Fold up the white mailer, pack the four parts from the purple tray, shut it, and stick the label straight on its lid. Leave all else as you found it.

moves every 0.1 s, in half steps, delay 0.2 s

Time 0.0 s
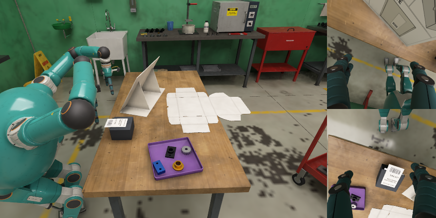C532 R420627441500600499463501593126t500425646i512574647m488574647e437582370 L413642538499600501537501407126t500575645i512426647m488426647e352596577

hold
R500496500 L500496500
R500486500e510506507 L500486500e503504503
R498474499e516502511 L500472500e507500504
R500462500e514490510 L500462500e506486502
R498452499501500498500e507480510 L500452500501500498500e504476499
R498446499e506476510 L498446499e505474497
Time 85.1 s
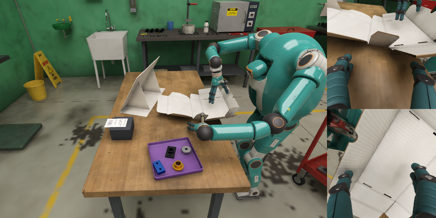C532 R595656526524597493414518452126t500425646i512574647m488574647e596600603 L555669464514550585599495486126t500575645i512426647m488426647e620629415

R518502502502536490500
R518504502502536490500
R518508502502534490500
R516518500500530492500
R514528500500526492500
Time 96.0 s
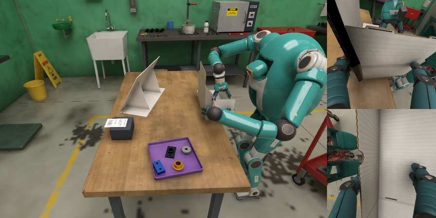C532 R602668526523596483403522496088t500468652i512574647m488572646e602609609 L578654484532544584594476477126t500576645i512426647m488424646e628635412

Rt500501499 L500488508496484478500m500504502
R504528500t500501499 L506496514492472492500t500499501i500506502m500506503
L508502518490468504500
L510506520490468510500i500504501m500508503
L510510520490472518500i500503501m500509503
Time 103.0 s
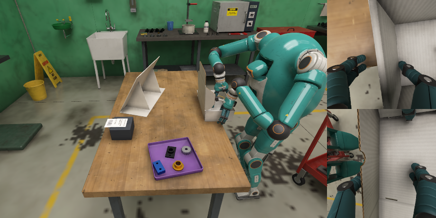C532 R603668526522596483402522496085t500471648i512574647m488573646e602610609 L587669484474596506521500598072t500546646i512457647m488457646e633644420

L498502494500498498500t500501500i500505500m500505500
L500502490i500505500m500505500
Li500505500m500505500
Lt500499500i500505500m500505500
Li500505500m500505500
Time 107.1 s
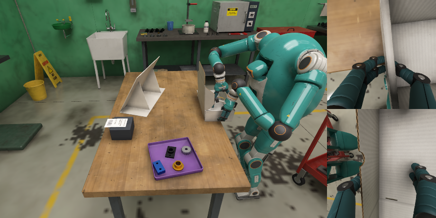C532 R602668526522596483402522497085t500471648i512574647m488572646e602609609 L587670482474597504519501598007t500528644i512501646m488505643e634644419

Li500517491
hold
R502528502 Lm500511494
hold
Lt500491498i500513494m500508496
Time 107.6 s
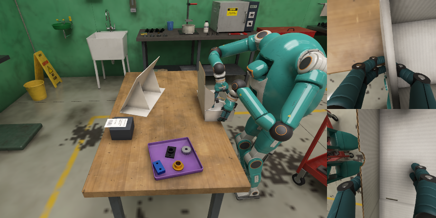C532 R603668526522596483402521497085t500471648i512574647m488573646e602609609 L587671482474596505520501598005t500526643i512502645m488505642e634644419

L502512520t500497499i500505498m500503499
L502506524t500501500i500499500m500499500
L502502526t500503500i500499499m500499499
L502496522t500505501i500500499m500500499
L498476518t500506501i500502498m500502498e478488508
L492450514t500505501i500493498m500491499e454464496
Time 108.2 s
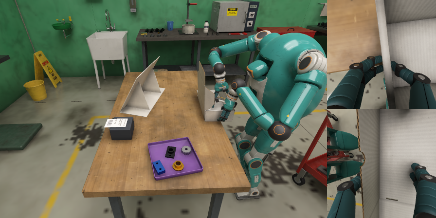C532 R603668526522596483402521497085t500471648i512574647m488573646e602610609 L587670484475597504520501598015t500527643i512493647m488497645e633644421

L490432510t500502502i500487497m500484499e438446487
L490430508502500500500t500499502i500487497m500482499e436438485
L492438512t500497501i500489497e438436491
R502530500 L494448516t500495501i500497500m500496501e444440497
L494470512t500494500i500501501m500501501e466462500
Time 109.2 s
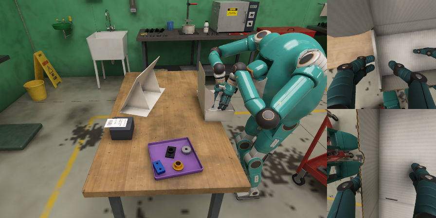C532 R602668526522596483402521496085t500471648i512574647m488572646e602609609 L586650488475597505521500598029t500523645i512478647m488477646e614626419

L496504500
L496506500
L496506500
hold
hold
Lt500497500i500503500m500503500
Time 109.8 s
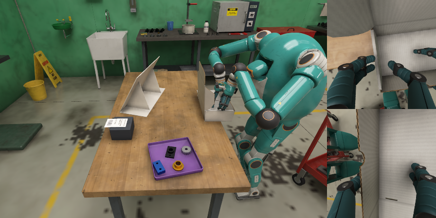C532 R602668526522596483402521496085t500471648i512574647m488572646e602609609 L586651488475597505521500598028t500523645i512478647m488478646e614626419

Lt500496500i500505500m500504500
Lt500496500i500505500m500504500
Lt500496500i500505500m500504500
Lt500496500i500505500m500504500
Lt500496500i500505500m500504500
Lt500496500i500505500m500504500
Lt500496500i500505500m500505500
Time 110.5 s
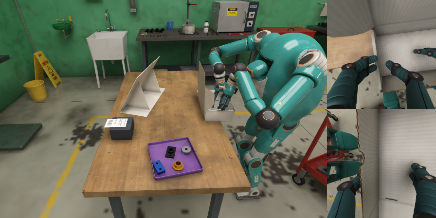C532 R602668526522596483402521496085t500471648i512574647m488572646e602609609 L586651488475597505521500598015t500517645i512485647m488484646e614626419

Lt500496500i500505500
Lt500496500i500505500m500505500
Lt500496500i500505500m500505500
Lt500496500i500505500m500505500
L496508500t500496500i500503500m500505500
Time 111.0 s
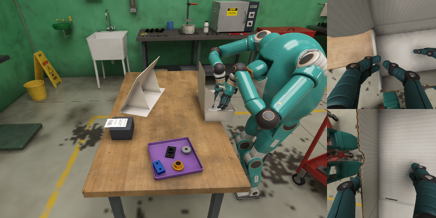C532 R602668526522596483402521496085t500471648i512574647m488572646e602609609 L586651488475597505521500598003t500511645i512492647m488490647e614626419

L496514500t500498500i500501500m500502500
L496516500t500495498i500505498m500504498
L496516498t500487494i500511495m500509496
L498516498t500480489i500517491m500514493
L498512498t500485492i500513494m500510496
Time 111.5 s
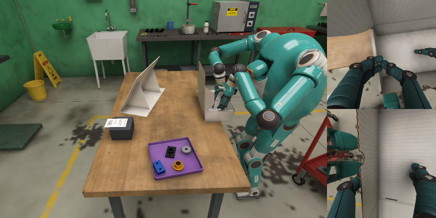C532 R602668526522596483402521496085t500471648i512574647m488572646e602609609 L586652488475597505521500598000t500506645i512497646m488497645e615627418

L498512500t500492496i500507497m500504499
L496512498t500499499i500501499m500498501
L496514498t500501500i500499500m500496502
Li500499500
L496514498m500495503
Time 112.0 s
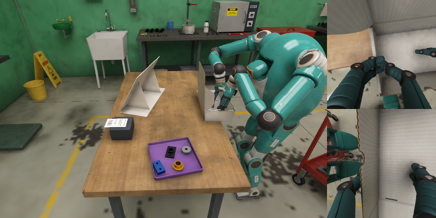C532 R603668526521596483402521496085t500471648i512574647m488573646e602609609 L586654488475597506521500598000t500506644i512499646m488500643e616627418

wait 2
Lt500499500m500494503
L496518496
L496520496t500499499i500501500
L498522496t500499499
L498522496
L498522496
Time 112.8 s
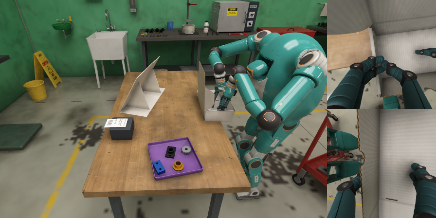C532 R603668526521596483402521496085t500471648i512574647m488573646e602609608 L586654488475597505521500598000t500507645i512498646m488501642e616628419

L498524496m500492504
Lt500499500
Lt500499499
hold
Lt500499499m500491504
hold
L498524494t500499500
L498528494
L498530494m500490505
L498530496t500499500
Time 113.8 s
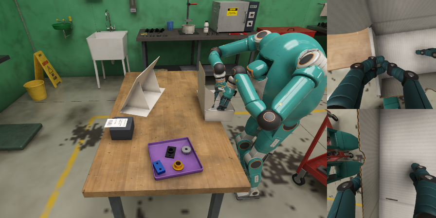C532 R603668526521596483402521496085t500471648i512574647m488573646e602609608 L586655488475597505521500598000t500509644i512498646m488503640e616628418

L498532496
hold
Lt500499499
hold
L498532496
Lt500499500m500488507
hold
Lt500499500
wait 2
Rt500490497
Rt500508497
Rt500518498
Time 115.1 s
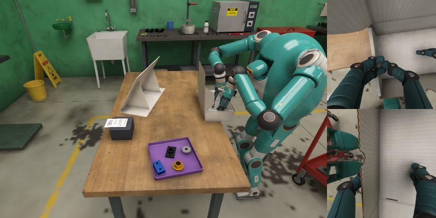C532 R603668526521596483402521496087t500469648i512574647m488573646e602610608 L586655489475597505521501598000t500510644i512498646m488504639e616628419

Rt500516499
Rt500516498
Rt500520494
Rt500520493 Lm500487507
hold
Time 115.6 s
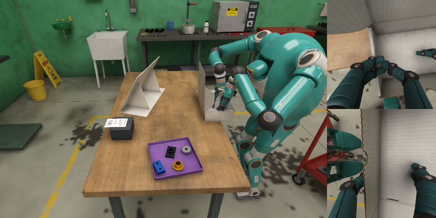C532 R604668526522596483403522496076t500482647i512574647m488576645e602610609 L586655489475597505521501598000t500510644i512498646m488504639e616628419

hold
Lt500500499
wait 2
L498528494m500489505
L498522494t500505501i500494500m500483507
L500518494t500514502i500484501m500474508
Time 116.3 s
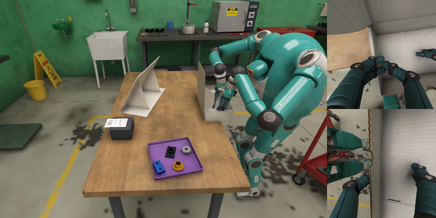C532 R604668526523596483403522495073t500486645i512574647m488579644e602610609 L586655489474597505521501598000t500510644i512498646m488504639e616628419

L500512494t500520502i500478501m500472508
L500510490t500515501i500479501m500473508
L500508484i500481501m500469508
L502508480t500501500i500482501m500465507
L502508478i500482502m500464507
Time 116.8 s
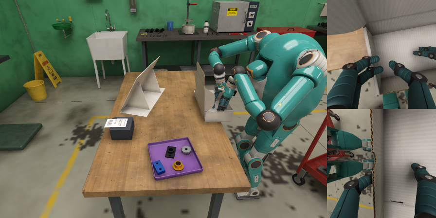C532 R603669525523596482403522493071t500492644i512574647m488585641e602610608 L586655489475597506521499598022t500529646i512485645m488495641e616628419

L504512478498496498500t500498500i500484502m500464506
L504514478m500464505
L504514476m500464505
L504514476t500499500i500492502m500464504
L504514476498496498500i500493503m500463504
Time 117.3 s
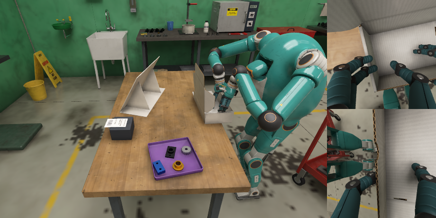C532 R602669525523596482403522492068t500496642i512575646m488587640e602610608 L586653487474596506520499598033t500528646i512472645m488483644e617628417

Lt500499500i500495503m500462504
L502516484498498496500t500499500m500462503
Li500498502m500463502
Li500502500
L500514486i500504500m500466501
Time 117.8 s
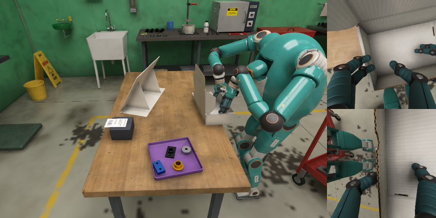C532 R602669525523596482403522492067t500497641i512575646m488587640e602610608 L587653486474596506520499598038t500527646i512467648m488476646e618628416

L500504484i500505499m500466501e502490484
R504522510 L498492480i500506498e498476476
L498484470m500466501e498466468
L498480466i500503499e502470468
Lm500479500e504486478
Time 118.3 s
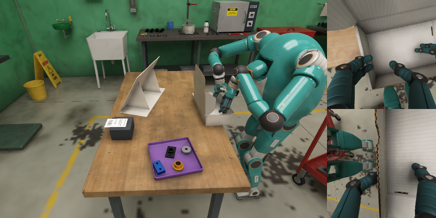C532 R602669525523596482403522492067t500497641i512575646m488587640e602610608 L587651483474596506519499598039t500527646i512474647m488467648e617623413

L498500496m500518499
Lm500528499
Lm500525499
hold
Lm500506499
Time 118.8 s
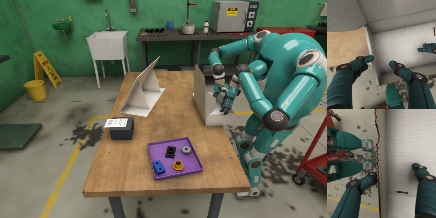C532 R602669525523596482403522492067t500497641i512575646m488587640e602610608 L587650480475597505519500598037t500527646i512475646m488469648e617621410

L500504502
hold
L500502502
hold
hold
hold
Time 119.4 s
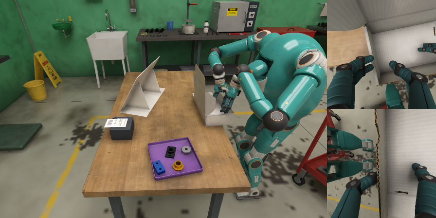C532 R602669525523596482403522492067t500497641i512575646m488587640e602610608 L587650481475597505519500598035t500527646i512475646m488474647e617622410

L494506482500492500500
L492512466500484500500
L492526470500488500500
L496540486500494500500
L496548496
L498550500
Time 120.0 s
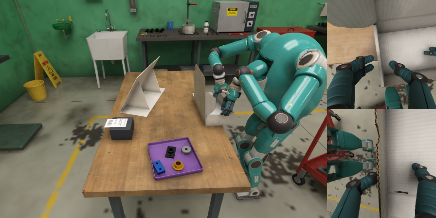C532 R602669525523596482403522492067t500497641i512575646m488587640e602610608 L586653475474597503511499599035t500527646i512475646m488474647e622623406

L500550502
L498548502
L498542500
L498534498
L500520498
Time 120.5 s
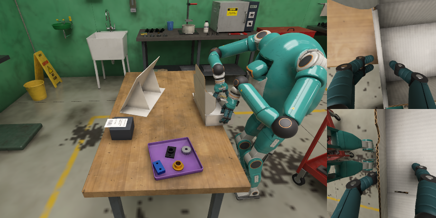C532 R602669525523596482403522492067t500497641i512575646m488587640e602610608 L586666475474597503511500599035t500527646i512475646m488474647e627628405

L500508500
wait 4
L498500500
hold
hold
L498500502
hold
Lt500496500i500504500m500504500
Lt500495500i500505500m500505500
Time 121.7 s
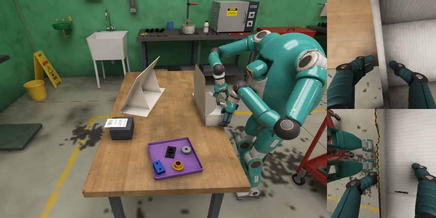C532 R602669525523596482403522492067t500497641i512575646m488587640e602610608 L586669474474597503511499599035t500527646i512475646m488474647e629629405

Lt500495500m500505500
Lt500495500i500505500m500505500
Lt500495500i500505500m500505500
Lt500495500i500505500m500505500
Lt500495500i500505500m500505500
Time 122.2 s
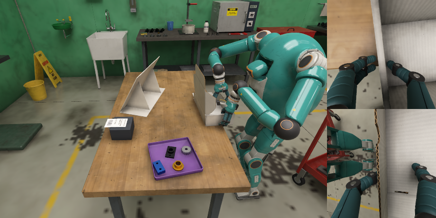C532 R602669525523596482403522492067t500497641i512575646m488587640e602610608 L586669474474597503511499599021t500519645i512482646m488481647e629629405

Lt500495500i500505500m500505500
Lt500497500i500505500m500505500
Lt500501500i500505500m500505500
Li500501500m500505500
Lm500505500
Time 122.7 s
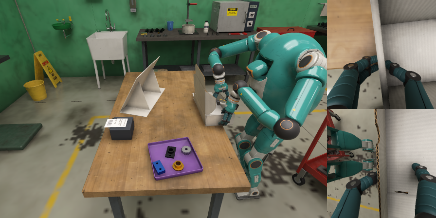C532 R602669525523596482403522492067t500497641i512575646m488587640e602610608 L586669475474597503511499599010t500516646i512487647m488488647e629629405

Li500499500m500505500
Lt500498499i500502499m500501499
Lt500489496i500508497m500507497
Lt500481491i500515494m500513493
Lt500476488i500519492m500518491
Li500518492
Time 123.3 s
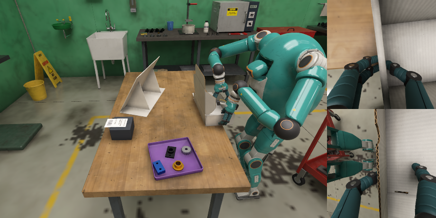C532 R602669525523596482403522492067t500497641i512575646m488587640e602610608 L586669474474597503511500599005t500513645i512489646m488493646e629629405

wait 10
L500506500i500518491
L500510500
L500514500
L500520500
L500522500
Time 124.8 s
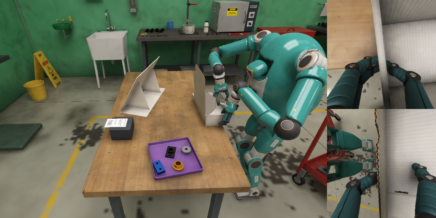C532 R602669525523596482403522492067t500497641i512575646m488588640e602610608 L586670474473596503511499599003t500513644i512490646m488494646e629629405

R504522510 L500524500
L500524500
L500524500
hold
hold
L500516502t500489496i500509497m500508497e496498500
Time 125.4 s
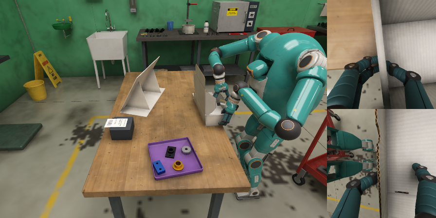C532 R603669525523596482403522492067t500498641i512576646m488588639e602610608 L586670474473596504511499599003t500512644i512490645m488494645e630629405

L500508504t500500501i500501500m500501500
L498504504t500502500i500499500m500499500
L498498504t500503500i500498500m500498500
L494474504t500504500i500497500m500497500
L488448504t500508500i500493500m500489500
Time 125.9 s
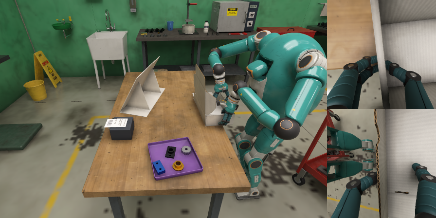C532 R603669525523596482403522493067t500498641i512576646m488588639e602610608 L586670475474597503511500599009t500515645i512487646m488491646e628629405

L486436502i500491500m500487500
L488438502
L484444506t500502501i500496501m500495501
L482450514
L486470512
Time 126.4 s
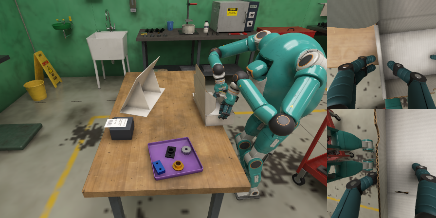C532 R602669525523596482403522492067t500498641i512576646m488588639e602610608 L583654476474597503511499599027t500523645i512478646m488478646e621623407

hold
L498502500
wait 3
Lt500495500i500506500m500505500
hold
Lt500495500i500506500m500506500
